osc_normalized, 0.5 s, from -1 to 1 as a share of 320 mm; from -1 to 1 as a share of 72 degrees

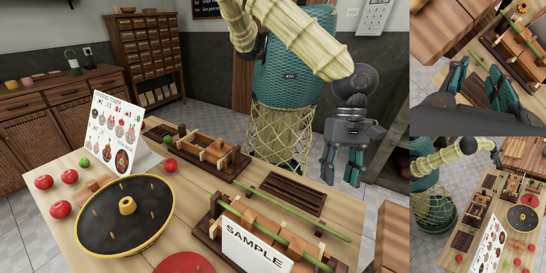R 771 127 178, 39 7 -92, 17 -98 0, 44. Base. Camera 1208 -60 540, -78 -31 -54, -34 94 -5

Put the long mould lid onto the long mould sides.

[0.011, -0.074, -0.005, 0.000, 0.000, -0.028, 0.00, 0.000, 0.000, 0.000]
